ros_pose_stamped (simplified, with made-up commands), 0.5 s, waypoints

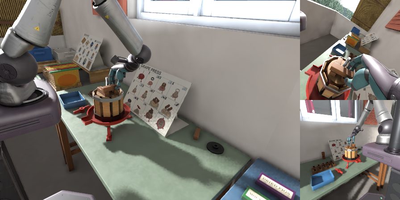R 421 59 235, -16 18 -97, -3 98 19, 25, tips 15 27 124, 24 67 125, 6 67 125, -10 42 58, -22 41 52. Base. Camera 64 -661 569, 56 69 -46, 79 -61 5
pose: {position: {x: 0.4209, y: 0.0587, z: 0.2353}, orientation: {x: 0.022, y: -0.992, z: -0.093, w: 0.077}}
gripper: {position: 0.0250}
thumb: {thumb_x: 0.0148, thumb_y: 0.0271, thumb_z: 0.1238}
index: {index_x: 0.0237, index_y: 0.0672, index_z: 0.1248}
middle: {middle_x: 0.0059, middle_y: 0.0672, middle_z: 0.1246}
ring: {ring_x: -0.0099, ring_y: 0.0418, ring_z: 0.0584}
little: {little_x: -0.0222, little_y: 0.0409, little_z: 0.0524}
base: {forward: 0.0000, left: 0.0000, turn_left: 0.000}

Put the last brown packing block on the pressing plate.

pose: {position: {x: 0.4290, y: 0.0225, z: 0.2637}, orientation: {x: -0.016, y: -0.993, z: -0.091, w: 0.068}}
gripper: {position: 0.0933}
thumb: {thumb_x: 0.0148, thumb_y: -0.0076, thumb_z: 0.1241}
index: {index_x: 0.0237, index_y: 0.1008, index_z: 0.1251}
middle: {middle_x: 0.0059, middle_y: 0.1016, middle_z: 0.1257}
ring: {ring_x: -0.0099, ring_y: 0.0405, ring_z: 0.0643}
little: {little_x: -0.0216, little_y: 0.0399, little_z: 0.0574}
base: {forward: 0.0000, left: -0.0001, turn_left: 0.000}
